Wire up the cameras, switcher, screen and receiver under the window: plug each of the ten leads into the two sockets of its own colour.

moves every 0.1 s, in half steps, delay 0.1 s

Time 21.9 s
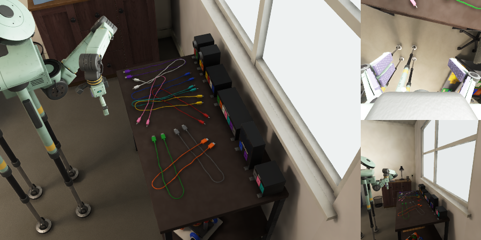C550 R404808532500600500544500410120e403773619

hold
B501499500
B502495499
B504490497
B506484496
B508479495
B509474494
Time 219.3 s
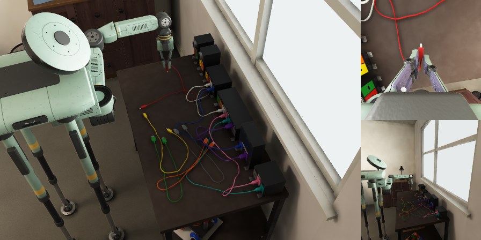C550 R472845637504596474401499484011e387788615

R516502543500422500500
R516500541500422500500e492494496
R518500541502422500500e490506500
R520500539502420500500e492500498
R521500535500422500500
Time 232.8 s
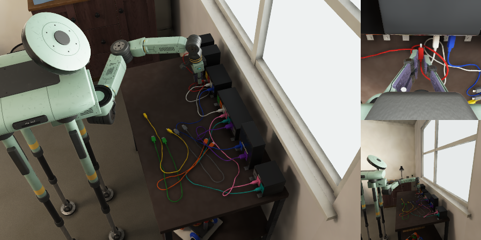C550 R515853612512599503528500404011e419809619

hold
hold
R500500500
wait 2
R508498504
R516496507
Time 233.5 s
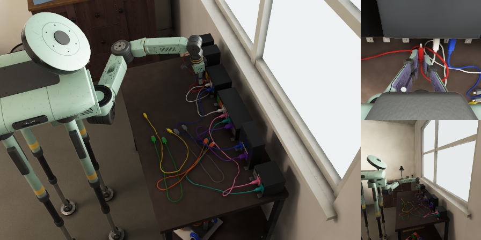C550 R515854613512599503528500404011e419809619

R520498507
R518500505502500498500
R516502503
R516502505502500494500
R522502507502502490500
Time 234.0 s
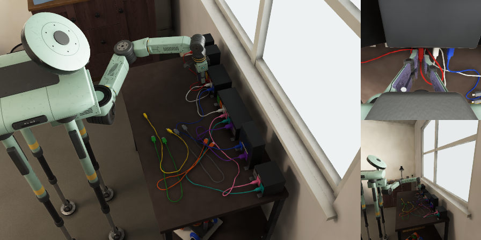C550 R519853614511599504528500404011e423809618

R524504507504502488500
R526502507502498492500
R524502507500496496500
R520502505502500494500
R518504505506502488500
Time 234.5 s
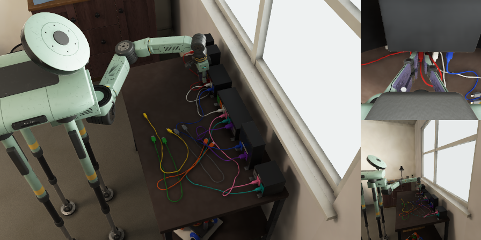C550 R520853614512599503528500404011e425809618

R518504505504502490500
R520504505502500492500
hold
hold
R508502502502500496500
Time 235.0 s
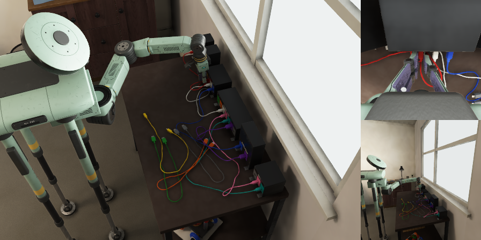C550 R520853614513599504528500404011e424809618

R498500500500500500500
R496500498
hold
hold
R500500500500500500500
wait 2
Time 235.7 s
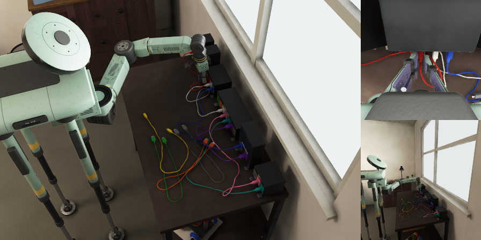C550 R520853614513599504528500404011e423809618

hold
R498500500500500500510
R498500500500500500506
hold
hold
R500496500
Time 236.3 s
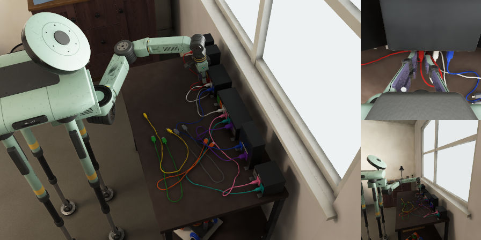C550 R520853614513599504528500404017e423809618

R496490500
R488478488500500502500
R471462463500496502500
R455456434500486500500
R444474406500466498500
